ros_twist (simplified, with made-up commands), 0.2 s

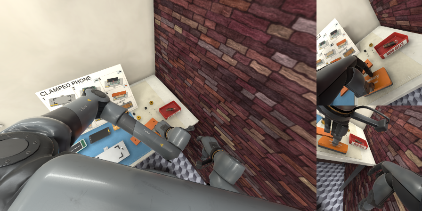R 317 -173 877, 1 0 -100, 99 15 1, 53, tips 16 -1 124, 28 93 125, 6 44 75, -13 40 67. L 371 36 861, 2 2 -100, -65 -76 -3, 5, tips 16 -32 122, 25 -64 125, 6 -44 75, -13 -40 66. Base. Head 12 56. Camera 114 15 1506, 55 12 -83, 21 -98 0

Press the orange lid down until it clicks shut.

right_twist: {linear: {x: 0.000, y: 0.000, z: 0.000}, angular: {x: 0.00, y: 0.00, z: 0.00}}
right_gripper: {position: 0.052}
right_thumb: {thumb_x: 0.000, thumb_y: 0.000, thumb_z: 0.000}
right_index: {index_x: 0.000, index_y: 0.000, index_z: 0.000}
right_middle: {middle_x: 0.000, middle_y: 0.000, middle_z: 0.000}
right_ring: {ring_x: 0.000, ring_y: 0.000, ring_z: 0.000}
left_twist: {linear: {x: 0.001, y: 0.002, z: -0.007}, angular: {x: 0.00, y: 0.00, z: 0.00}}
left_gripper: {position: 0.008}
left_thumb: {thumb_x: 0.000, thumb_y: 0.000, thumb_z: 0.000}
left_index: {index_x: 0.000, index_y: 0.007, index_z: -0.003}
left_middle: {middle_x: 0.000, middle_y: 0.000, middle_z: 0.000}
left_ring: {ring_x: 0.000, ring_y: 0.000, ring_z: 0.000}
cmd_vel: {linear: {x: 0.000, y: 0.000}, angular: {z: 0.00}}
head: {pan: 0.00, tilt: 0.00}
